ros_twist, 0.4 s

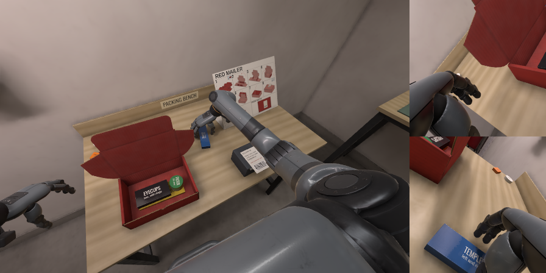R 613 -246 35, 0 0 -100, 25 97 0, 69, tips 17 4 124, 27 89 125, 6 90 125, -16 89 121. L 433 319 152, 0 1 -100, -90 43 0, 82, tips 16 2 123, 28 -95 125, 6 -96 125, -17 -96 121. Base. Head -24 50. Camera 121 -31 652, 59 -26 -77, -41 -91 0

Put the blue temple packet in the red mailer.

right_twist: {linear: {x: 0.000, y: 0.001, z: -0.035}, angular: {x: 0.00, y: 0.00, z: 0.00}}
right_gripper: {position: 0.070}
right_thumb: {thumb_x: 0.000, thumb_y: 0.000, thumb_z: 0.000}
right_index: {index_x: 0.000, index_y: 0.000, index_z: 0.000}
right_middle: {middle_x: 0.000, middle_y: 0.000, middle_z: 0.000}
right_ring: {ring_x: 0.000, ring_y: 0.000, ring_z: 0.000}
left_twist: {linear: {x: 0.000, y: 0.000, z: 0.000}, angular: {x: 0.00, y: 0.00, z: 0.00}}
left_gripper: {position: 0.082}
left_thumb: {thumb_x: 0.000, thumb_y: 0.000, thumb_z: 0.000}
left_index: {index_x: 0.000, index_y: 0.000, index_z: 0.000}
left_middle: {middle_x: 0.000, middle_y: 0.000, middle_z: 0.000}
left_ring: {ring_x: 0.000, ring_y: 0.000, ring_z: 0.000}
cmd_vel: {linear: {x: 0.000, y: 0.000}, angular: {z: 0.000}}
head: {pan: 0.00, tilt: 0.00}
